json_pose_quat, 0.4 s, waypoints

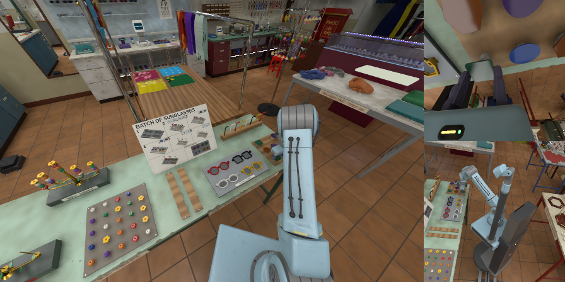R 634 -54 45, 0 0 -100, 66 -75 0, 44. Base. Head 15 46. Camera 18 205 714, 67 18 -72, 26 -97 0
{"arm": {"position": [0.634, -0.054, 0.045], "rotation": [0.000, -0.936, -0.351, -0.002], "gripper": 0.044}, "base": [0.000, 0.000, 0.000], "head": [0.258, 0.802]}

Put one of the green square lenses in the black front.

{"arm": {"position": [0.622, 0.010, 0.053], "rotation": [0.001, -0.845, -0.534, -0.003], "gripper": 0.041}, "head": [0.256, 0.802]}
